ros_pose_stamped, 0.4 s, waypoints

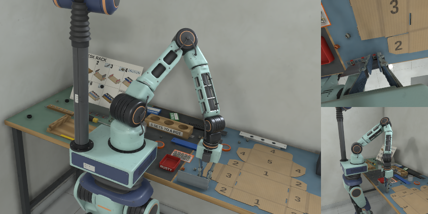R 199 -295 31, 0 0 -100, 5 -100 0, 17. Base. Camera -979 -529 962, 83 33 -45, 41 -91 9
pose: {position: {x: 0.1992, y: -0.2952, z: 0.0311}, orientation: {x: 1.000, y: 0.024, z: -0.001, w: 0.002}}
gripper: {position: 0.0175}
base: {forward: 0.0000, left: 0.0000, turn_left: 0.000}

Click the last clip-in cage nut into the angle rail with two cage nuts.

pose: {position: {x: 0.1991, y: -0.2952, z: 0.0310}, orientation: {x: 1.000, y: 0.024, z: -0.001, w: 0.002}}
gripper: {position: 0.0000}
base: {forward: 0.0000, left: 0.0002, turn_left: 0.000}
